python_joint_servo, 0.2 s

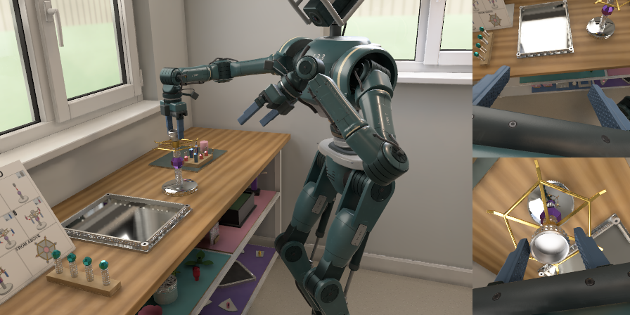R joints 79 41 -77 82 -99 95 -160, 536 -236 221, 0 0 -100, -35 94 0, 62. L joints 28 52 -3 144 -109 91 -1, 388 194 356, 59 -43 -68, -76 -60 -27, 110. Torso joints 433. Base. Camera 792 1293 660, -29 -90 -33, -95 31 -3
right.servo_j([1.383, 0.707, -1.339, 1.437, -1.728, 1.655, -2.795])
right.gripper.move(0.062)
left.servo_j([0.496, 0.908, -0.058, 2.509, -1.895, 1.585, -0.019])
left.gripper.move(0.110)
torso.move(0.433)
base.move(0.000, 0.000, 0.000)

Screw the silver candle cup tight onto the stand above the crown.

right.servo_j([1.382, 0.706, -1.339, 1.436, -1.729, 1.656, -2.795])
right.gripper.move(0.022)
